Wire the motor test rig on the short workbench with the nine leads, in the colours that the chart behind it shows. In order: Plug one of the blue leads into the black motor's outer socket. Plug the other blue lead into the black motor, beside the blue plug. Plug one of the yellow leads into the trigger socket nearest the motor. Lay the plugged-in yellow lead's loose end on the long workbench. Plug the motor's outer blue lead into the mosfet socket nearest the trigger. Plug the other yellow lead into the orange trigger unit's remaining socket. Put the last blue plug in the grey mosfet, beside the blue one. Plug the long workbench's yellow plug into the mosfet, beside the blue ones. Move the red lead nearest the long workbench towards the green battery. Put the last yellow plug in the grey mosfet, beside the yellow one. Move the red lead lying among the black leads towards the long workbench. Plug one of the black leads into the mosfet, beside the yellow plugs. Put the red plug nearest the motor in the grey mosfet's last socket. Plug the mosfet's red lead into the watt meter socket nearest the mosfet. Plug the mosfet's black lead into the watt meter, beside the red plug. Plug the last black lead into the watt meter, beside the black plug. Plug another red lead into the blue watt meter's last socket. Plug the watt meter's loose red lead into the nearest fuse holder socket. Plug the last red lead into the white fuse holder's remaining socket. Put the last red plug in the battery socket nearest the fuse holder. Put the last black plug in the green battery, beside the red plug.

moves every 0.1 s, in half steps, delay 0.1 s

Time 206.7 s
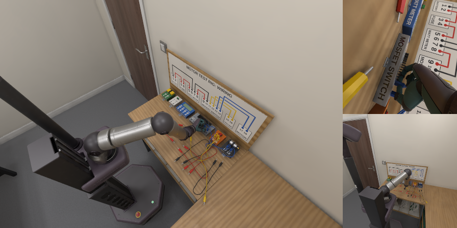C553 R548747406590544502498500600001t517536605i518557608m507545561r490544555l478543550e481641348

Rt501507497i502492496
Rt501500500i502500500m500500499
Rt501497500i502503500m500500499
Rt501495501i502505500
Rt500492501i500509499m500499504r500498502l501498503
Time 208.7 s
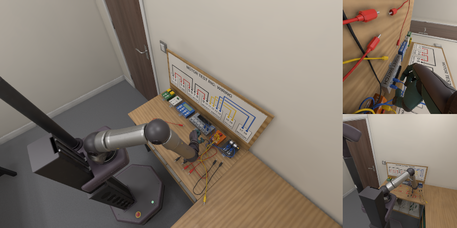C553 R534740380566556550439500579012t518527606i518567608m506543574r490541566l478540559e478630332

R478496355453432543500
R478496353447432541500
R480498354444432537500
R484500355442432532500
R487502358441432525500
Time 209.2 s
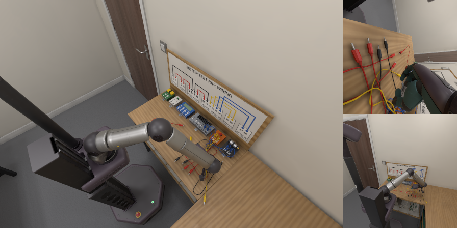C553 R529741351523585547410501543012t518527606i518567608m506543574r490541566l478540559e480637337

R488502362439434519500
R490506369439434512500e513556559
R493508374436434507500e508558585
R495512381435440503500e502564604
R500512386434450500500e497576609
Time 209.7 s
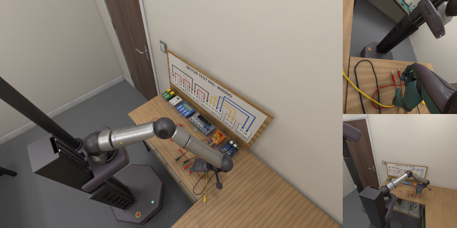C553 R526743323501599512400501499012t518527606i518567608m506543574r490541566l478540559e483648349

R504516395431466496500e493582602
R509518405429480493500e488596588
R513522423432490490500
R516524440437496489500
R515520461449498490500e485590539
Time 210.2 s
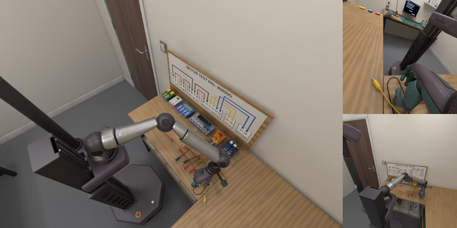C553 R528747302505594467401499484012t518527606i518567608m506543574r490541566l478540559e481664364

R513516477462498494500
R505510489476500496500
R504504495
hold
hold
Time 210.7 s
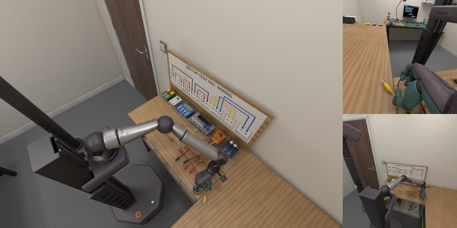C553 R530749299508587451401500484012t518527606i518567608m506543574r490541566l478540559e480674367

hold
R501502488
R505504474
R512510456e509528459
R517516445e511538445
R515530452
